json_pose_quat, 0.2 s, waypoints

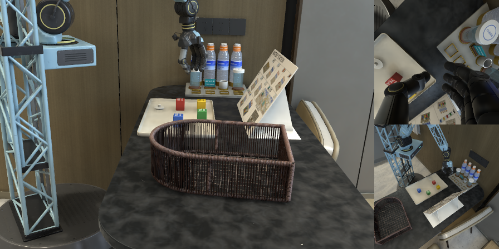R 651 -72 157, 15 1 -99, 96 24 15, 30, tips 0 -27 176, 30 25 178, 0 26 178, -30 25 178. Base. Camera -354 -1631 523, 50 80 -33, 85 -53 2
{"arm": {"position": [0.651, -0.072, 0.157], "rotation": [0.054, 0.615, 0.785, 0.051], "gripper": 0.030, "thumb": [0.000, -0.027, 0.176], "index": [0.030, 0.025, 0.178], "middle": [0.000, 0.026, 0.178], "ring": [-0.030, 0.025, 0.178]}, "base": [0.000, 0.000, 0.000]}

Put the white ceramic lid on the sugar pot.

{"arm": {"position": [0.604, -0.088, 0.147], "rotation": [0.069, 0.689, 0.722, 0.014], "middle": [0.000, 0.025, 0.178]}}
